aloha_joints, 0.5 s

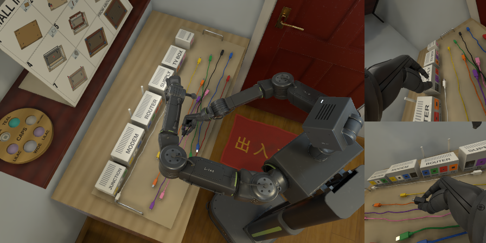R joints 65 8 -93 81 -126 27 -90, 480 210 100, -34 73 -59, 94 29 -18, 3, tips 12 28 105, 13 49 106, 5 37 55, -8 36 49, -18 35 44. L joints 93 43 -102 87 78 -35 20, 647 143 206, 15 -9 -98, -83 52 -17, 4, tips 13 -27 104, 13 -51 106, 5 -37 63, -8 -34 55, -18 -33 50. Torso joints 765. Base. Camera 77 568 1397, 32 -26 -91, -59 -81 3
[1.621, 0.744, -1.772, 1.512, 1.361, -0.609, 0.348, 0.05, 0.013, -0.027, 0.104, 0.013, -0.051, 0.106, 0.005, -0.037, 0.063, -0.008, -0.034, 0.055, -0.018, -0.033, 0.050, 1.140, 0.140, -1.623, 1.413, -2.206, 0.463, -1.568, 0.04, 0.012, 0.028, 0.105, 0.013, 0.049, 0.106, 0.005, 0.037, 0.055, -0.008, 0.036, 0.049, -0.018, 0.035, 0.044, 0.765, 0.000, 0.000, 0.000]

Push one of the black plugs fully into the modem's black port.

[1.621, 0.759, -1.771, 1.524, 1.362, -0.605, 0.344, 0.05, 0.013, -0.028, 0.105, 0.013, -0.051, 0.105, 0.005, -0.036, 0.063, -0.009, -0.034, 0.055, -0.018, -0.033, 0.049, 1.137, 0.131, -1.620, 1.412, -2.221, 0.473, -1.558, 0.00, 0.013, 0.037, 0.102, 0.014, 0.040, 0.103, 0.005, 0.037, 0.054, -0.008, 0.036, 0.048, -0.018, 0.035, 0.044, 0.765, -0.014, 0.040, 0.060]
